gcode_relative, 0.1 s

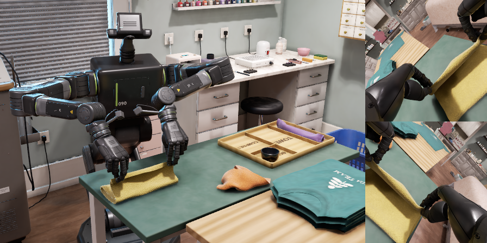R 633 -206 81, 1 0 -100, 90 43 0, 0, tips 15 37 125, 24 52 126, 7 51 126, -10 41 58, -21 40 52. L 586 -7 82, 1 0 -100, -100 -2 -1, 0, tips 16 -38 125, 25 -50 126, 7 -51 127, -10 -41 57, -22 -41 52. Base. Camera 1891 -526 738, -86 37 -34, 39 92 1

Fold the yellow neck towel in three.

T1 G91 G1 X-9.5 Y-2.7 Z-6.0
T1 M100 (ring) 0.1 0.7 -1.5
T1 M100 (little) -0.5 1.2 -1.0
T2 G91 G1 X-10.0 Y-2.9 Z-6.5
